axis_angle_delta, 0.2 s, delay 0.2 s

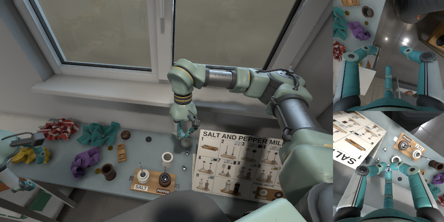R 410 -217 279, -20 1 -98, 49 87 -9, 9, tips 0 -13 146, 11 6 146, -11 7 146. L 374 238 380, 1 0 -100, -92 -40 0, 60, tips 0 38 147, 33 -19 147, -33 -19 146. Base. Head -21 44. Camera 103 -30 750, 67 -26 -70, -36 -93 0

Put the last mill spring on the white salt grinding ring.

right position: 0.6 11.7 -4.1; rotation: 0.52 -0.16 0.84 0.9; gripper: 0.0; thumb: 0.0 0.5 -0.2; index: -0.4 -0.3 -0.2; middle: 0.6 -0.4 -0.4
left position: 0.0 0.1 0.0; gripper: 6.0; thumb: 0.0 0.0 0.0; index: 0.0 0.0 0.0; middle: 0.0 0.0 0.1
base: 0.0 0.0 0.0
